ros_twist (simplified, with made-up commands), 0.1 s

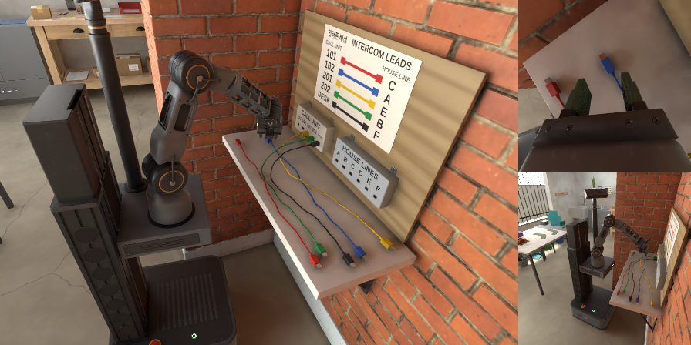R 468 242 66, 17 60 -78, 96 -26 0, 50. Base. Camera 116 -806 679, 24 77 -59, 96 -26 5

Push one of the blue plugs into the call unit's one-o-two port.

twist: {linear: {x: 0.015, y: 0.026, z: -0.036}, angular: {x: 0.00, y: 0.00, z: -0.08}}
gripper: {position: 0.050}
cmd_vel: {linear: {x: 0.000, y: 0.000}, angular: {z: 0.00}}
